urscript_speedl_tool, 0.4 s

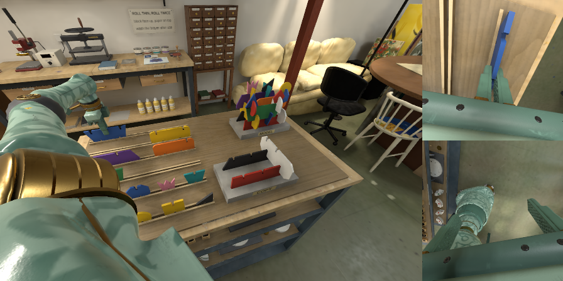R 413 230 -88, 0 100 0, 69 0 -72, 110. L -476 452 585, 0 100 1, -30 -1 95, 6. Base. Head 46 41. Camera 523, 0 66 76, 100 0 0

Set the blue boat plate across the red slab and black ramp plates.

speedl(in_tool([0.000, 0.000, 0.000, 0.00, 0.00, 0.00]), a=5) # right
rq_move(0) # right
speedl(in_tool([-0.037, -0.022, -0.132, 0.01, 0.00, 0.02]), a=5) # left
rq_move(255) # left
set_base([0.000, 0.000, 0.000])
set_head([0.00, 0.00])
